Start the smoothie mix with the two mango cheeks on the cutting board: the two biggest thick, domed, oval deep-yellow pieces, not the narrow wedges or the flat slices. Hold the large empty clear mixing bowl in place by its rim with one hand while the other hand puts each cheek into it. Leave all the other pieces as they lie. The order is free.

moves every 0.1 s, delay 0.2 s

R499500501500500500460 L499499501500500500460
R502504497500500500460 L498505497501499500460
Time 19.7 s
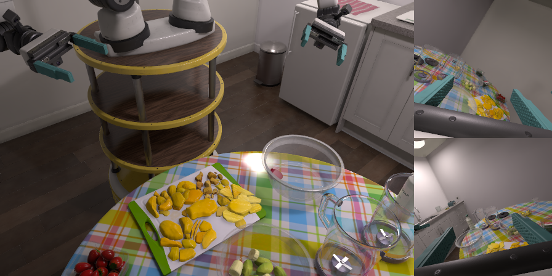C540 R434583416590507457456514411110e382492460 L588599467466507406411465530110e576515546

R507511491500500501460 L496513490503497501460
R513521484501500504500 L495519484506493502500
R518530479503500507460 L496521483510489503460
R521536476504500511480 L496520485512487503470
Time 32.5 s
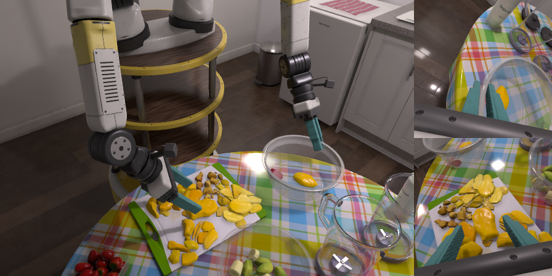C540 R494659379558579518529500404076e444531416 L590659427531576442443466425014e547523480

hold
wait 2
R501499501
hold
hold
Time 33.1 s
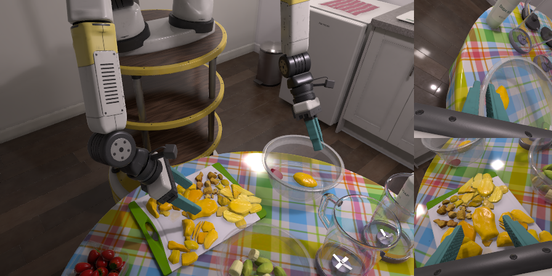C540 R494659379558579518529500404076e444532416 L590659427531576442443466425014e547523480

hold
R507508504500501500497
R515516507500502501496
R519522508499502501500
R518523507e514519497
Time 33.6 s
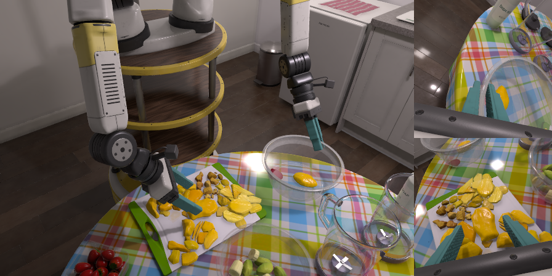C540 R495660379558579517528500404076e445533416 L590659427531576442443466425014e547523480

R514517505500501500497
R509511503
R506508503500501500497
R505507503499500500500
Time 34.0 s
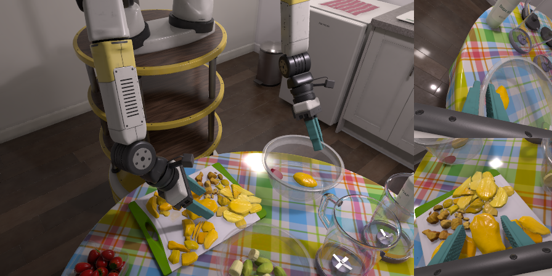C540 R504670382558580516526500404069e450540415 L590659427531576442443466425014e547523480

R503504501
R501503501500500500497
R501503501
R501503501499500500497
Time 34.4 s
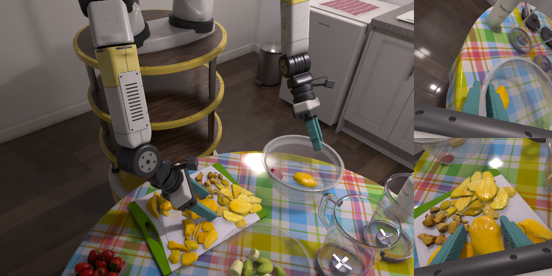C540 R505671382558580516526500404067e451541414 L590659427531576442443466425014e547523479

hold
hold
R500503501499501500497
hold
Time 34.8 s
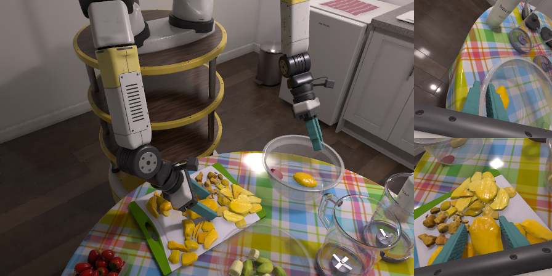C540 R505671382558580517527501404061e451542414 L590659427531576442443466425014e547523480

hold
R501503501498500500497
hold
hold
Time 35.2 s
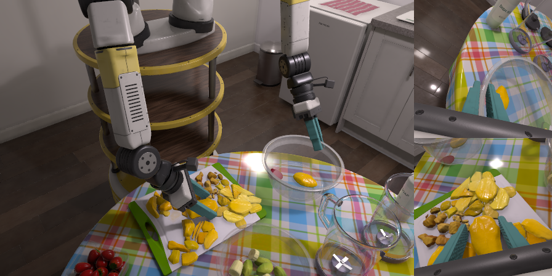C540 R505671382558580517526501404058e451541414 L590659427531576442443466425014e547523480

R501503502499501500497
hold
hold
hold
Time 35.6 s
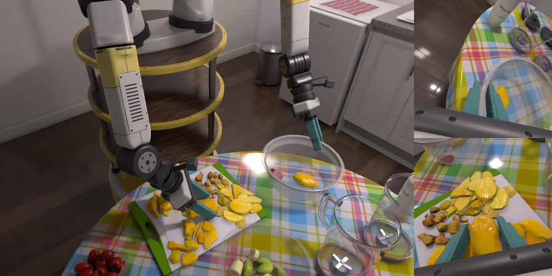C540 R505672382558580516526500403056e451542414 L590659427531576442443466425014e547523480

R500500501
R500500501500500500497
R500500501500500500496
R500500501500500500508
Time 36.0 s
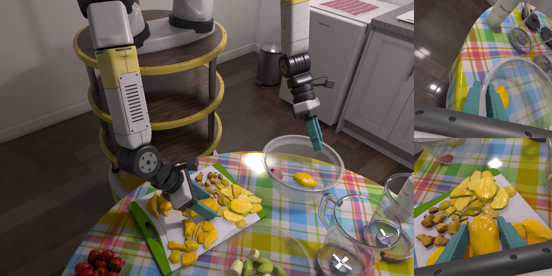C540 R505672382558580515526500403055e450542414 L590659427531576442443466425014e547523480

hold
R500499501500500500508
R500492501
R501482501
R507471503500501500500
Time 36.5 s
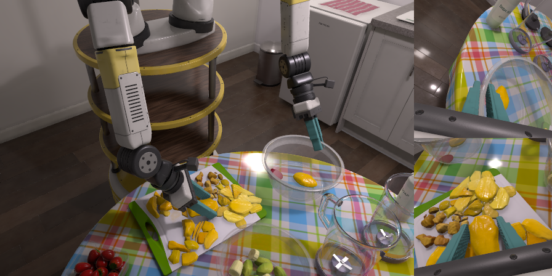C540 R505671382558580515526500403054e450541414 L590659427531576442443466425014e547523480

R515464506500503500500
R529465511500508500500
R540471514500513500500
R546477516500516500500
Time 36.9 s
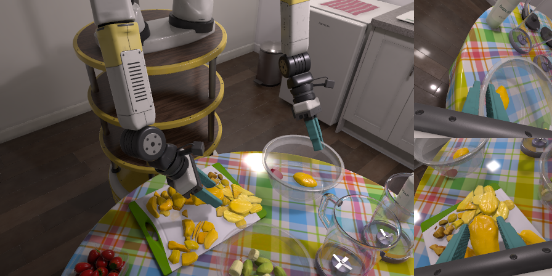C540 R510659384559580513522499402054e451532418 L590659427531576442443466425014e547523480

R548481515500517500500
R549483515500518500500e518487514
R548483516500518500500e516491512
R545486517500517500500e524493515
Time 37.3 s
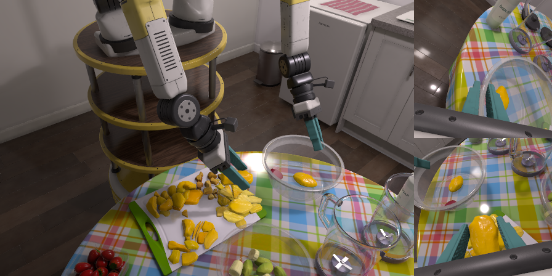C540 R530650390560580499498500400054e457521424 L590659427531576442443466425014e547523479

R543489516500515500500e543492527
R545491516499516500500e559493541
R548493516499518500500e564497550
R547502514499518500500
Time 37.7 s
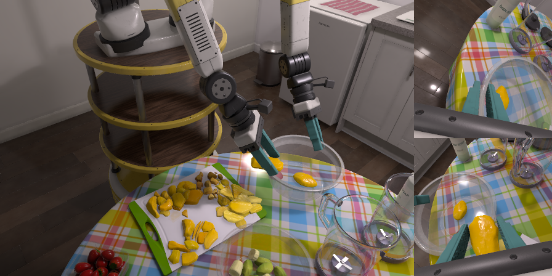C540 R553645398557580483471500404054e476515438 L590659427531576442443466425014e547523479

R545514511499518500500
R537527505499515499500e556536543
R526539501499510499500e546546531
R516540498499505499500e532546517
